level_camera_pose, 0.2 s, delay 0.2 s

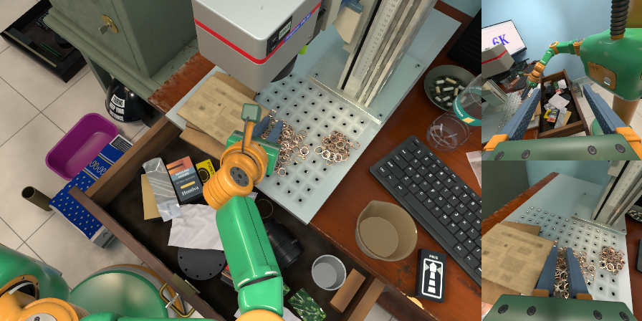R 55 625 340, 33 59 74, 93 -5 -37, 15. L -372 388 323, 69 32 -65, -72 19 -67, 80. Camera 1439, 0 92 40, 100 1 0
R514656335533559574593495463015 L407597331569532435428519433080

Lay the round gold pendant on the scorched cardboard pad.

R513655335533559574593495463013
